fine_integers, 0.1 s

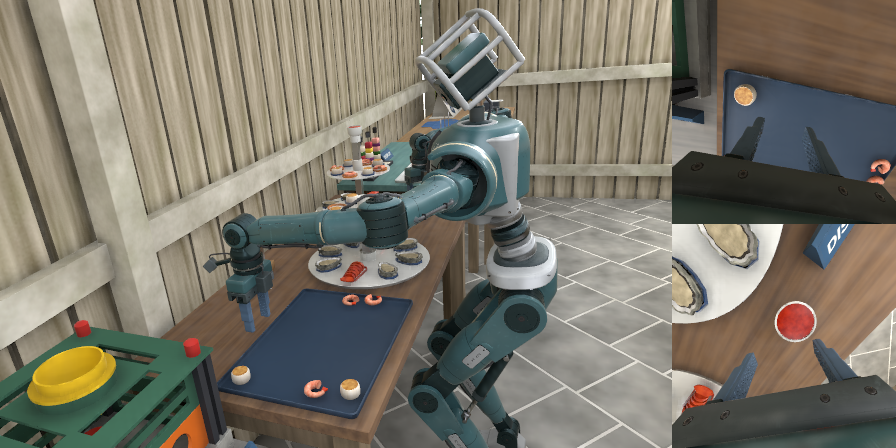R 276 -377 869, 1 2 -100, -70 -71 -2, 78. L 429 539 891, 1 -1 -100, -2 -100 1, 53. Base. Camera -142 1332 1446, 39 -85 -35, -92 -38 -10
27553,-37732,86883,-28895,11887,-21,7800,42880,53945,89127,31302,-323,103,5337,0,0,0

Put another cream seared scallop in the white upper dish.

27558,-37734,86877,-28899,11890,-16,7800,43603,58490,86927,31360,-187,208,5337,0,-1,0
